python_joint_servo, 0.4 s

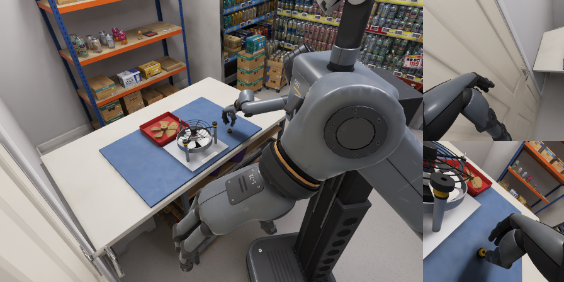R joints -44 24 13 114 3 -49 53, 257 -547 81, 0 1 -100, 60 -80 -1, 21, tips 17 28 123, 25 66 125, 6 66 125, -13 40 67. L joints -5 88 50 121 94 -98 28, 429 416 616, 0 0 -100, -100 0 0, 96, tips 17 13 122, 29 -106 123, 6 -107 125, -18 -107 121. Torso joints 862. Base. Camera 459 601 946, -6 -76 -65, -99 12 -5
right.servo_j([-0.771, 0.417, 0.227, 1.992, 0.056, -0.853, 0.923])
right.gripper.move(0.021)
right.move_thumb(0.017, 0.028, 0.123)
right.move_index(0.025, 0.066, 0.125)
right.move_middle(0.006, 0.066, 0.125)
right.move_ring(-0.013, 0.040, 0.067)
left.servo_j([-0.087, 1.538, 0.877, 2.104, 1.640, -1.703, 0.496])
left.gripper.move(0.096)
left.move_thumb(0.017, 0.013, 0.122)
left.move_index(0.029, -0.106, 0.123)
left.move_middle(0.006, -0.107, 0.125)
left.move_ring(-0.018, -0.107, 0.121)
torso.move(0.862)
base.move(0.000, 0.000, 0.000)

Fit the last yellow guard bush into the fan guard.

right.servo_j([-0.766, 0.412, 0.222, 1.983, 0.045, -0.847, 0.925])
right.move_thumb(0.017, 0.028, 0.124)
